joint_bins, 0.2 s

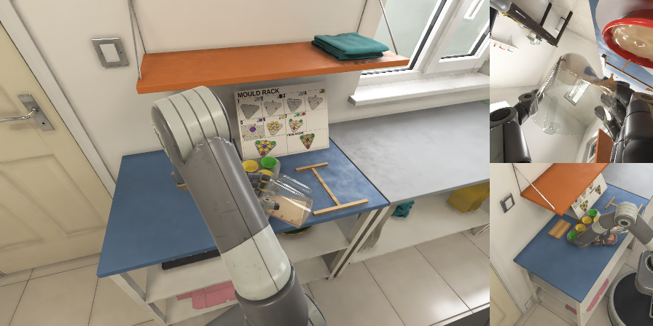R joints -9 34 -9 117 -92 131 -10, 339 -184 888, -70 -71 -7, 65 -59 -47, 106, tips 0 -64 176, 30 60 178, 0 66 178, -30 58 178. Torso joints 543. Base. Head -31 42. Camera 12 113 1419, 63 -38 -67, -52 -86 0

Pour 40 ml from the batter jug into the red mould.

128 128 128 128 128 128 128 153 128 128 128 128 128 128 128 128 128 128 128 128 128 128 128 128 128 128
